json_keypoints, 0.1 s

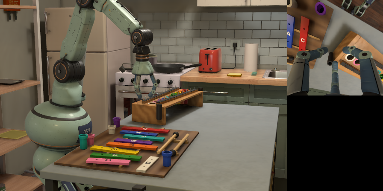R 397 -107 143, 1 1 -100, 10 100 1, 45, tips 0 -30 146, 27 15 146, -26 15 146. Base. Camera 1011 -1837 483, -33 93 -19, 94 33 -1
{"arm": {"points": [395.9, -108.2, 262.7, 393.4, -139.3, 142.3, 399.6, -74.5, 143.1], "thumb": [0.0, -30.2, 146.0], "index": [26.8, 15.5, 146.4], "middle": [-26.4, 15.3, 146.3]}, "base": [0.0, 0.0, 0.000]}

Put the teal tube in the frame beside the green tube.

{"arm": {"points": [386.4, -162.5, 258.7, 383.7, -194.4, 138.6, 391.0, -130.0, 138.8], "thumb": [0.0, -29.7, 146.0], "index": [26.2, 15.2, 146.2], "middle": [-25.7, 15.5, 146.1]}, "base": [-0.1, 0.0, 0.000]}
